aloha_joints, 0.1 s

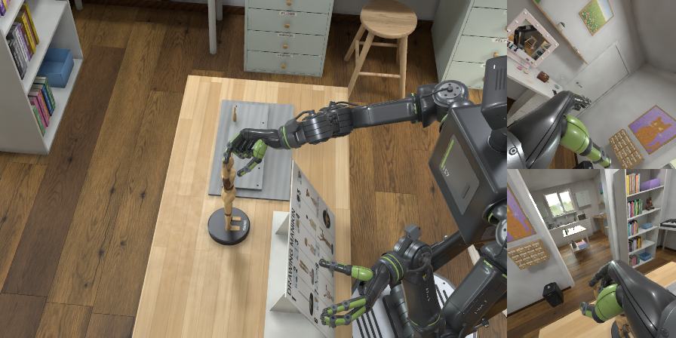R joints 73 12 -40 89 7 -95 104, 672 -89 414, 68 41 -61, 57 -82 9, 20, tips 15 22 124, 15 71 125, 6 43 74, -10 40 66, -21 40 59. L joints 44 26 -9 127 -14 -83 113, 555 306 485, 98 -22 2, -22 -97 -9, 96, tips 15 12 123, 21 -106 124, 4 -106 125, -13 -107 122, -28 -104 102. Torso joints 475. Base. Camera 839 824 1599, -14 -60 -79, -98 20 3
[0.762, 0.448, -0.166, 2.220, -0.239, -1.448, 1.972, 1.00, 0.015, 0.012, 0.123, 0.021, -0.106, 0.124, 0.004, -0.106, 0.125, -0.013, -0.107, 0.122, -0.028, -0.104, 0.102, 1.282, 0.204, -0.706, 1.550, 0.131, -1.653, 1.822, 0.20, 0.015, 0.022, 0.124, 0.015, 0.071, 0.125, 0.006, 0.043, 0.074, -0.010, 0.040, 0.066, -0.021, 0.040, 0.059, 0.475, 0.000, 0.000, 0.000]

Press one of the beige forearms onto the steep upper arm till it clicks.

[0.762, 0.448, -0.166, 2.219, -0.240, -1.447, 1.972, 1.00, 0.015, 0.012, 0.123, 0.021, -0.106, 0.124, 0.004, -0.106, 0.125, -0.013, -0.107, 0.122, -0.028, -0.104, 0.102, 1.273, 0.204, -0.708, 1.545, 0.126, -1.642, 1.825, 0.20, 0.016, 0.023, 0.124, 0.015, 0.072, 0.125, 0.006, 0.043, 0.075, -0.010, 0.040, 0.066, -0.022, 0.040, 0.058, 0.475, 0.000, 0.000, 0.000]
